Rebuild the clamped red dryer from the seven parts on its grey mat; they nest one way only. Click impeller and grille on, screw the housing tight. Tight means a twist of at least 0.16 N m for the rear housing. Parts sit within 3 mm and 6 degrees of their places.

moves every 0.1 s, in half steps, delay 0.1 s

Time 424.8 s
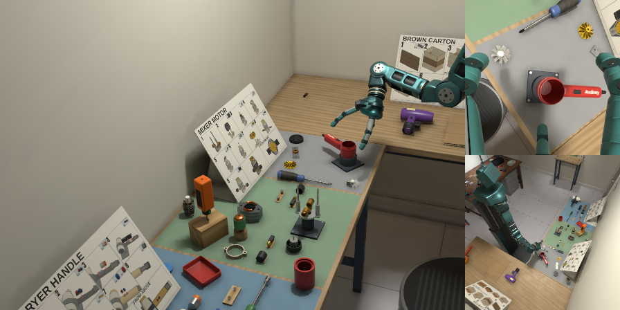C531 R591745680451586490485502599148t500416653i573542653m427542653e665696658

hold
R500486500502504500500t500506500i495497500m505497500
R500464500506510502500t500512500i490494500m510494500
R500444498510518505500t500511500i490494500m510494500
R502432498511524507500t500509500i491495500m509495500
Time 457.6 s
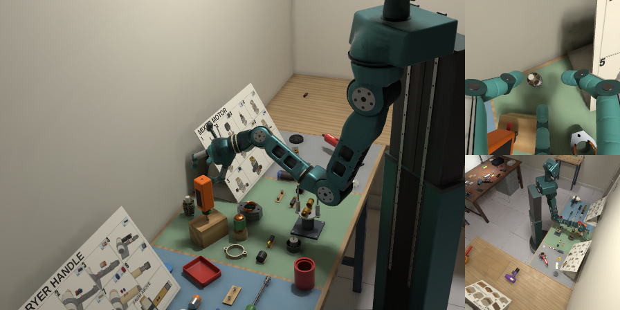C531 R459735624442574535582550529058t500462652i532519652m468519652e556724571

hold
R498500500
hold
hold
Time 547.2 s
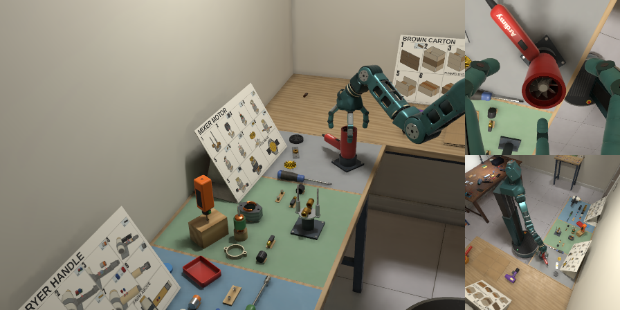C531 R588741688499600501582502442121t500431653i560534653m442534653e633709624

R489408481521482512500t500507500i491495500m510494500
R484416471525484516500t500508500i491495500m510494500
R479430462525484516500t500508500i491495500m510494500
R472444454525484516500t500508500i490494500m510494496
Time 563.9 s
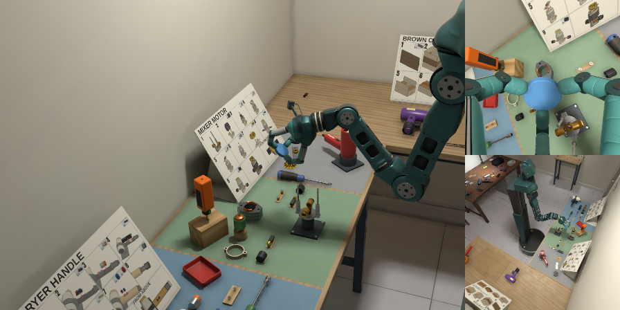C531 R519716616442576529581557512042t500471636i526515636m475515636e611725573

Ri493492496m506494497 B559496421
Ri493492496m506494497 B558496421
Ri493492496m506494497 B557496423
Ri493492496m506494496 B555496426
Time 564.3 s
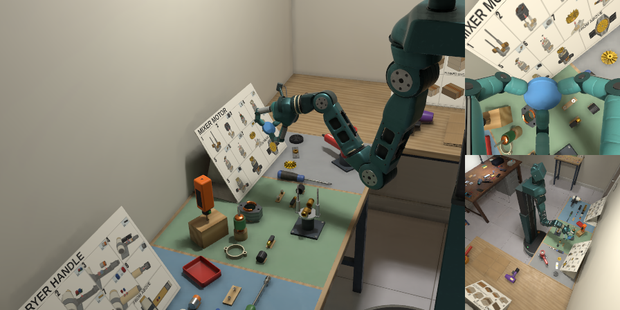C531 R512716654451576542582557492042t500471636i526515636m475515636e591725590

Ri493492496m506494496 B551496431
Ri493492496m506494497 B547497437
Ri493492496m506494497 B542497445
Ri493492496m506494497 B536498452
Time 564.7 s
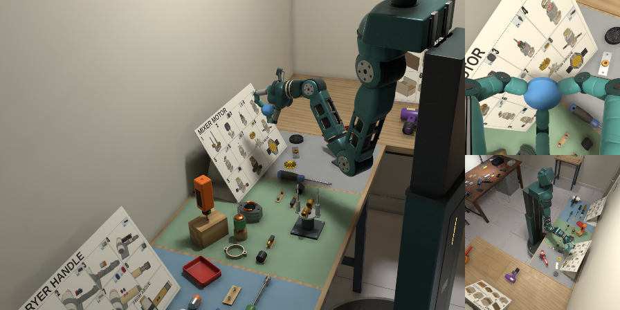C531 R515716690462576552578557474042t500471636i526515636m475515636e576725612

R502498496t500507497i493492496m506494497 B530498461
Ri493492496m506494497 B523498471
R500498496i494492496m506494497 B515499481
Ri493492496m506493497 B507499492
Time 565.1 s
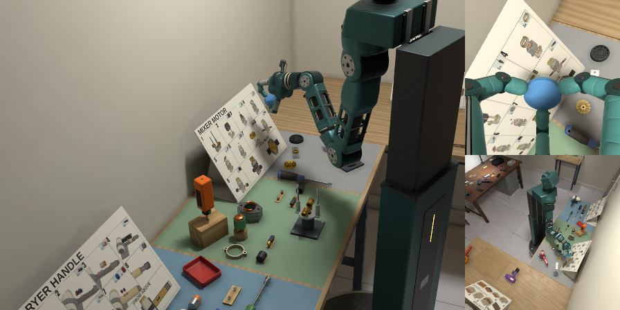C531 R518716705467576555575557467042t500471636i526515636m475515636e572725620

Ri493492496m506493497
Ri493492495m506493496
R500498498i494492496m506493496
Ri494492496m506493496
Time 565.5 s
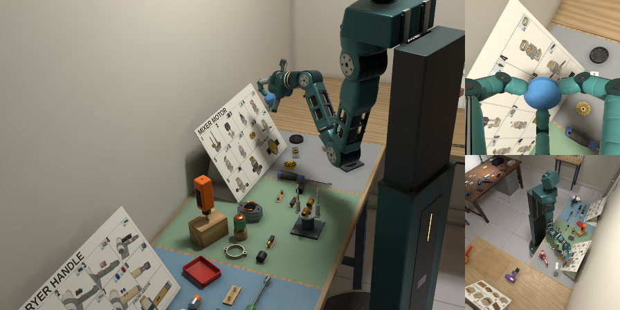C531 R518716705467576556575557467042t500471636i526515636m475515636e571725622

Ri494492496m506493496
Ri494492496m506493496
Ri494492496m506493496
Ri494492496m506493496
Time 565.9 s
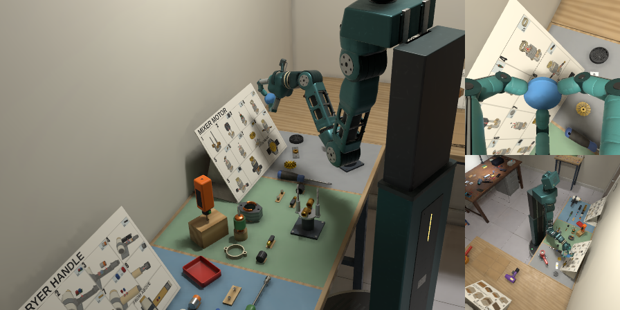C531 R518716705467576556575557466042t500471636i526515636m475514636e571725622

Ri494492496m506493496
Ri494492496m506493496 B500500500
R516500503498502500500t500507496i494492496m506493496
R540500507494504500500i494492496m506493496
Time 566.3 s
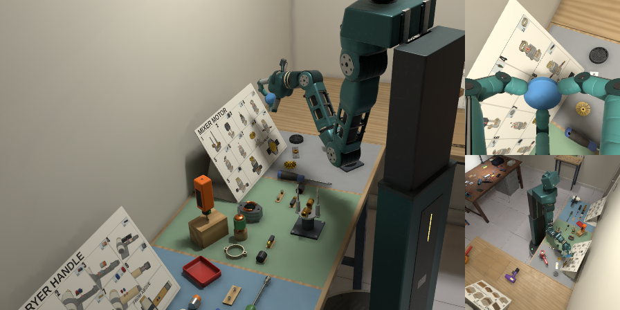C531 R519716706467576556575557466042t500471636i526515636m475514636e571725622

R565500511488510497500i494492496m506493496
R585498513483516493500i494492496m506493496
R598498510481520488500i494492496m506493496
R602498506483526487500i494492496m506493496
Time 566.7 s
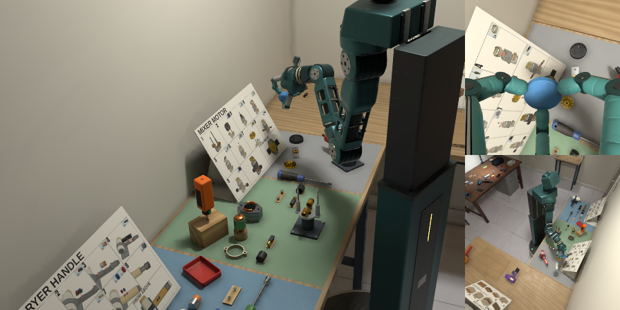C531 R537716708476583550573549452042t500471636i526515636m475514636e574724627

R602498498481528486500i494492496m505493496
R601500490479528490500i494492496m505493496
R596506481476528494500i494492496m505493496
R586514475474526496500i494492496m505493496
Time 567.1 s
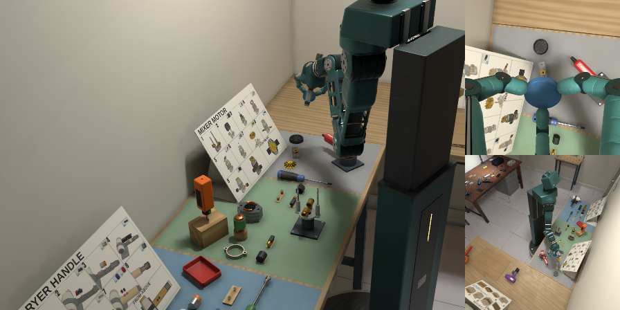C531 R556716706490590542565537434042t500471636i526515636m475514636e576723631

R576526472470524496500i494492496m505493496
R569536469470524496500i494492496m505493496
R565546465470524498500i494492496m505493496
R563554461470522498500i494492496m505493496
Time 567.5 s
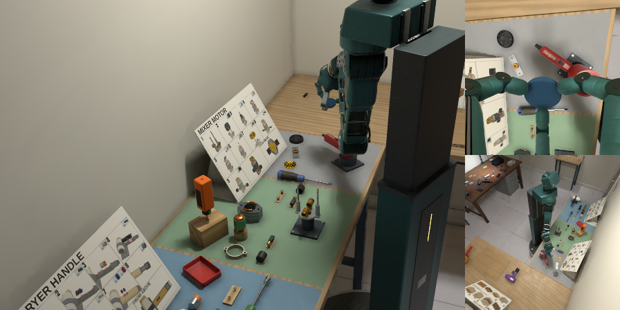C531 R573723699498597523552520417042t500471636i526515636m475514636e581723633

R559558463472520498500i494492496m505493496
R553562464476518500500i494492496m505493496
R540554471484514501500i494492496m505493496
R530542478490508499500i494492496m505493496
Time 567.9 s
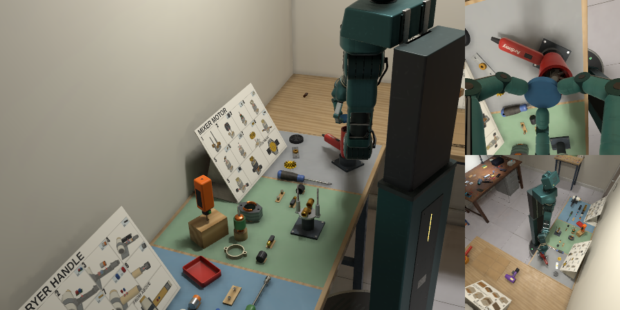C531 R586736691500600503539503408042t500471636i526515636m475514636e584724627

R517526487494504500500i494492496m505493496
Ri494492496m505493496
Ri494492496m505493496
R500500500500500498500i494492496m505493496
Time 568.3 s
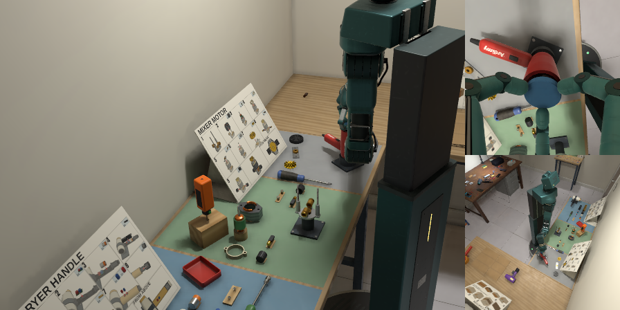C531 R589740689500600500537500407042t500471636i526515636m475514636e584725623

Ri494492496m505493496
Ri494492496m505493496
R498502500i494492496m505493496
R496506500i494492496m505493496
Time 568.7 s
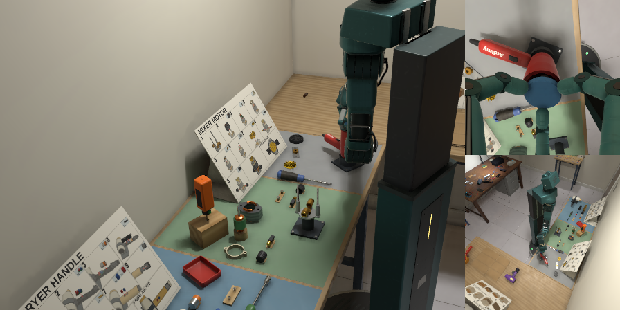C531 R589740689500600500537500407042t500471636i526515636m475514636e584725623

R496508498i494492496m505493496
R498510498i494492496m505493496
R500510500i494492496m505493496
R500508500i494492496m505493496
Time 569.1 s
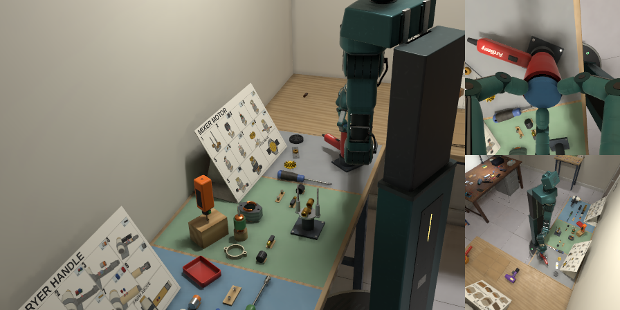C531 R588742688500600500537500407042t500471636i526515636m475514636e583726622

R500506500i495492496m505493497
Ri495492496m505493497
Ri495492496m505493496
Ri495492496m505493496
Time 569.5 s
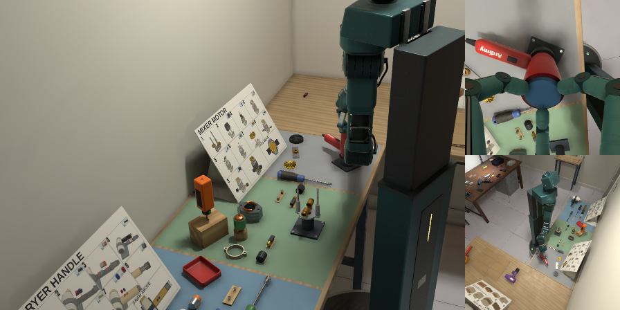C531 R588743688500600500537500407042t500471636i526515636m475514636e583726621

Ri494494497m504494497
R500498500t500503499i498496499m502497499
Rt500499500i500500501m500500501
R500496500i501501500m499501500
R500492500t500498500i502501500m498501500
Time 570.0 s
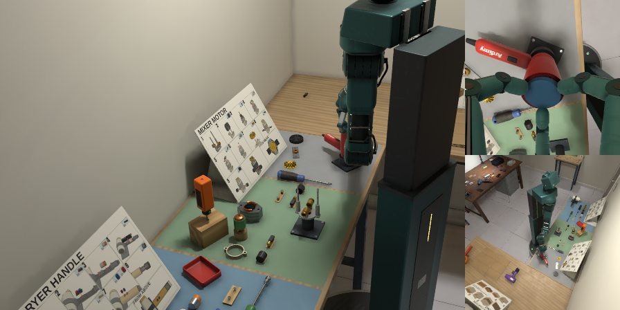C531 R588743688500600500537500407043t500471636i526515637m475515636e583726621

R500484500t500497500i502501501m497502500
R500476500t500495504i504502505m496502504
R500474500i503502504m496502504
R500476500
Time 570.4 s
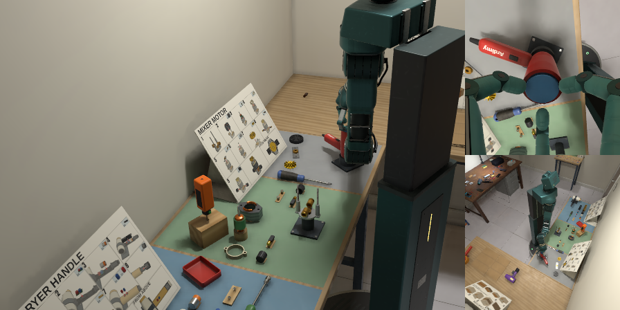C531 R588740688500600500537500407048t500467637i528516638m472516637e584725623

R500484500
R500494500
hold
hold
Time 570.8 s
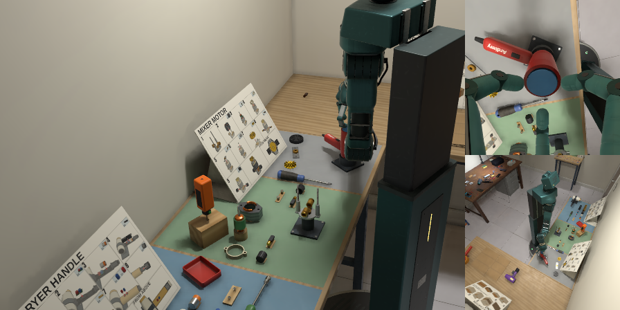C531 R588736688500600500537500407053t500465640i530517640m470517640e584725626

Rt500499501i501501501m499501501
Rt500491507i508504507m492504507
Rt500476513i522513513m478513513
Rt500461512i530517512m470517512
Rt500464506i534520505m466520505
hold
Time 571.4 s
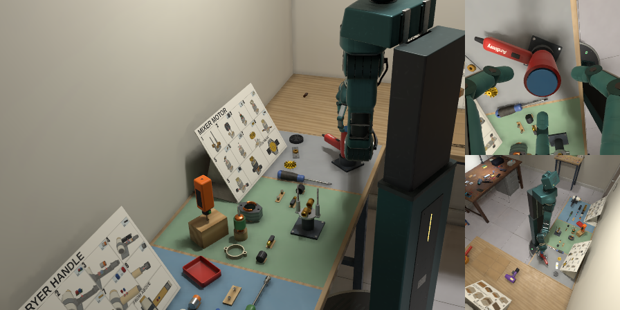C531 R588736688500600500537500407112t500434654i555532654m445532654e584725626

Rt500488498
Rt500493499
hold
hold
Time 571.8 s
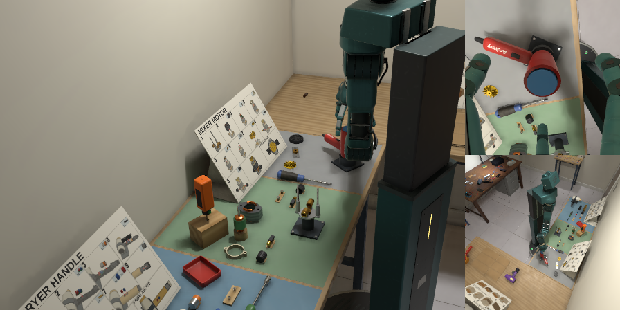C531 R588736688500600500537500407148t500415653i573542653m427542653e584725626

R494490520504500500500t500508500i497499500m503498500
R487482543510500501500t500513500i493496500m508496500
R479484567516498499500i490494500m510494500
R471494584522498500500t500509499i491495499m509495499
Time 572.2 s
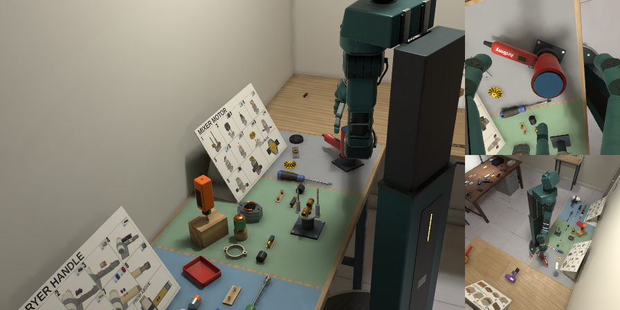C531 R587734693500600503537503407142t500422653i569540653m431540653e584724629

R463498591530498500500t500506499i491495499m509495499
R453500593534496501500t500505500i491495500m510494500
R443502590532496503500t500505500i490494500m511494500
R435508583526496504500t500506500i489494500m511494500
